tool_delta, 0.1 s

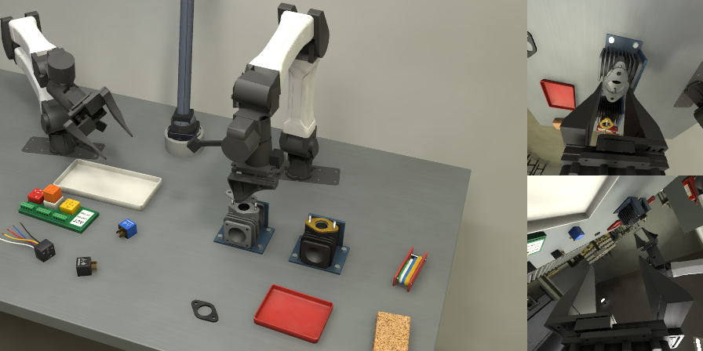R -312 920 1316, 71 29 -64, 70 -41 59, 75. L -25 919 1150, 8 100 -4, 35 1 94, 41. Camera 1049, 1 61 80, 100 -2 0

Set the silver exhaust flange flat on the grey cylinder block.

R500500500 L500501501500500500490
